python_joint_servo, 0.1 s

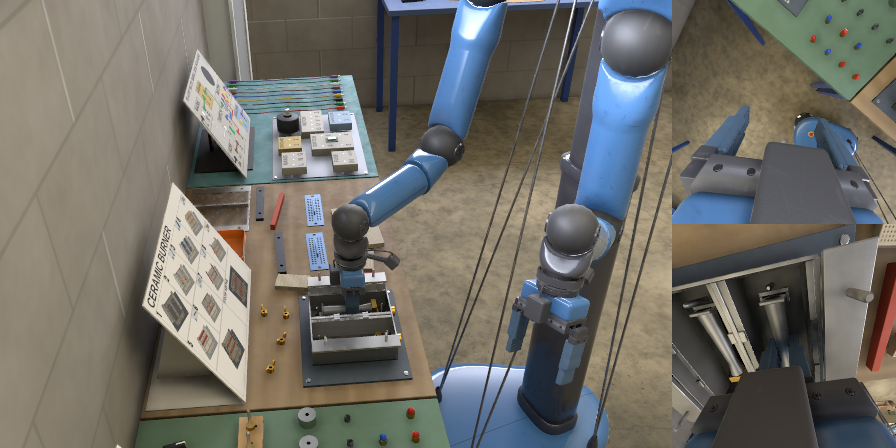R joints -25 15 73 1 -88 44, 485 -20 860, 0 2 -100, -32 -95 -2, 17. L joints 37 -7 134 0 -110 -27, 349 416 1050, 23 18 -96, 18 -97 -14, 94. Torso joints 804. Base. Camera 932 1017 1841, -31 -77 -56, -92 39 -2
right.servo_j([-0.442, 0.267, 1.281, 0.014, -1.539, 0.765])
right.gripper.move(0.017)
left.servo_j([0.639, -0.122, 2.334, -0.004, -1.912, -0.477])
left.gripper.move(0.094)
torso.move(0.804)
base.move(0.000, 0.000, 0.000)

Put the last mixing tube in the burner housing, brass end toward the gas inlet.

right.servo_j([-0.439, 0.269, 1.264, 0.020, -1.526, 0.761])
right.gripper.move(0.000)
